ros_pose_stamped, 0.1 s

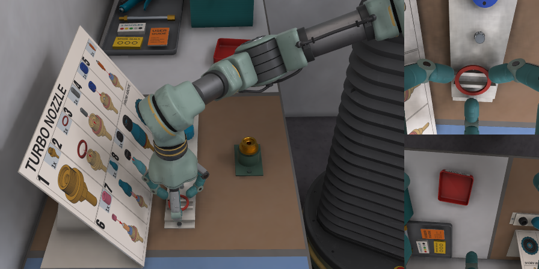R 446 82 1057, 0 0 -100, 0 100 0, 142, tips 0 -82 147, 71 41 147, -71 41 147. L 414 621 801, 0 0 -100, -50 -87 0, 43, tips 0 29 133, 26 -15 133, -26 -15 133. Base. Camera 79 1107 1526, 36 -64 -68, -89 -46 -4
right_pose: {position: {x: 0.4456, y: 0.0815, z: 1.0567}, orientation: {x: -0.001, y: -1.000, z: 0.001, w: 0.002}}
right_gripper: {position: 0.1421}
right_thumb: {thumb_x: 0.0000, thumb_y: -0.0818, thumb_z: 0.1467}
right_index: {index_x: 0.0707, index_y: 0.0408, index_z: 0.1467}
right_middle: {middle_x: -0.0707, middle_y: 0.0408, middle_z: 0.1467}
left_pose: {position: {x: 0.4139, y: 0.6214, z: 0.8007}, orientation: {x: 0.966, y: -0.259, z: -0.002, w: 0.001}}
left_gripper: {position: 0.0430}
left_thumb: {thumb_x: 0.0000, thumb_y: 0.0290, thumb_z: 0.1333}
left_index: {index_x: 0.0258, index_y: -0.0148, index_z: 0.1333}
left_middle: {middle_x: -0.0258, middle_y: -0.0148, middle_z: 0.1333}
base: {forward: 0.0000, left: 0.0000, turn_left: 0.000}

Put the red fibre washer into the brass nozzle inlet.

right_pose: {position: {x: 0.4458, y: 0.0813, z: 1.0566}, orientation: {x: -0.001, y: -1.000, z: 0.000, w: 0.001}}
left_pose: {position: {x: 0.4133, y: 0.6213, z: 0.7949}, orientation: {x: 0.966, y: -0.259, z: -0.001, w: 0.001}}
left_gripper: {position: 0.0359}
left_thumb: {thumb_x: 0.0000, thumb_y: 0.0276, thumb_z: 0.1329}
left_index: {index_x: 0.0214, index_y: -0.0118, index_z: 0.1323}
left_middle: {middle_x: -0.0214, middle_y: -0.0119, middle_z: 0.1323}
base: {forward: 0.0000, left: -0.0001, turn_left: 0.000}
